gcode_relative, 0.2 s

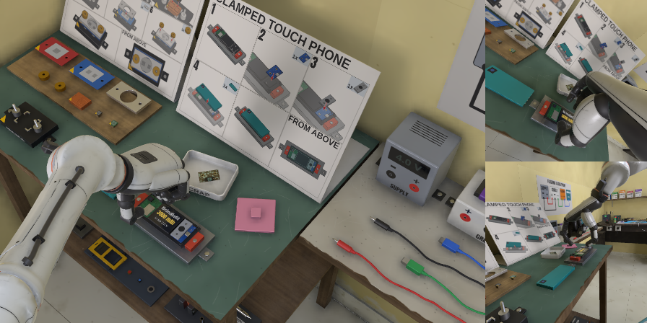R 474 340 60, 0 -1 -100, 98 19 0, 34, tips 21 28 162, 22 105 164, 9 62 106, -14 57 93, -30 56 85. Camera 179 -301 1050, 39 48 -78, 78 -63 0

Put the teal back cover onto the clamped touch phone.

G91 G1 X-7.6 Y42.9 Z0.6 A0.0 B0.0 C0.0 S35.3
M100 (thumb) 0.6 0.9 -0.6
